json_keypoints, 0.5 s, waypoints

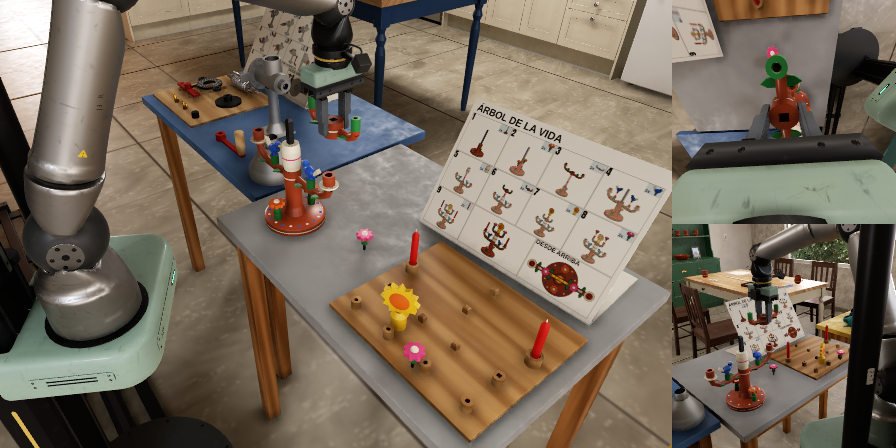R 474 230 1082, 1 0 -100, -85 -53 0, 38. Base. Camera 372 -649 1514, 9 79 -60, 99 -12 -1
{"arm": {"points": [473.1, 230.4, 1201.5, 498.5, 245.6, 1081.6, 449.1, 214.9, 1081.4]}, "base": [0.0, 0.0, 0.000]}

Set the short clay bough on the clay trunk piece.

{"arm": {"points": [397.1, 320.5, 1220.0, 418.7, 333.8, 1100.0, 376.2, 307.3, 1099.9]}, "base": [-0.1, 0.1, 0.000]}
